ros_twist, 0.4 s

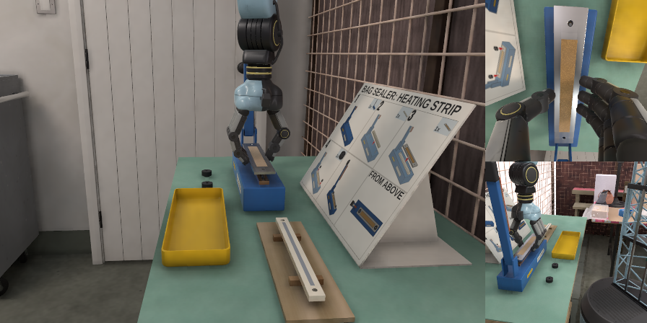R 680 -24 858, 0 0 -100, -76 65 0, 40, tips 0 -32 175, 30 31 178, 0 31 178, -30 32 178. Camera -19 -658 1094, 69 67 -27, 70 -71 2

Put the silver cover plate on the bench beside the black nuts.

twist: {linear: {x: -0.070, y: 0.118, z: 0.019}, angular: {x: 0.00, y: 0.00, z: 0.00}}
gripper: {position: 0.025}
thumb: {thumb_x: 0.000, thumb_y: -0.008, thumb_z: 0.002}
index: {index_x: 0.000, index_y: 0.004, index_z: 0.001}
middle: {middle_x: 0.000, middle_y: 0.007, middle_z: 0.002}
ring: {ring_x: 0.000, ring_y: 0.007, ring_z: 0.002}
